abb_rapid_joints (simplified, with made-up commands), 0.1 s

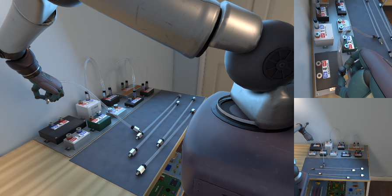R joints -25 67 -36 54 8 66 136, 721 15 178, 43 6 -90, -51 -80 -30, 6, tips 18 32 107, 18 61 108, 7 46 62, -11 44 55, -22 42 50. Torso joints 754. Base. Camera 81 360 451, 46 -79 -40, -87 -49 -3
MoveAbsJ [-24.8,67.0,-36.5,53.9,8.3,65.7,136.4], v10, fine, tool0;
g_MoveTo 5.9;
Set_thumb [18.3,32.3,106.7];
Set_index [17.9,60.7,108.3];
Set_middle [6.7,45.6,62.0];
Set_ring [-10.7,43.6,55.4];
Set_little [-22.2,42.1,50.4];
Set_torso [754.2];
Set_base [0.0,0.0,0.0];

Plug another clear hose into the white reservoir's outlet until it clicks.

MoveAbsJ [-27.9,70.4,-43.1,56.1,3.7,58.3,142.8], v300, fine, tool0;
g_MoveTo 0.0;
Set_thumb [20.7,56.5,91.2];
Set_index [24.0,36.9,89.9];
Set_middle [6.8,45.6,61.2];
Set_ring [-10.8,43.7,55.2];
Set_little [-22.3,41.9,50.7];
Set_base [0.0,-0.2,0.0];
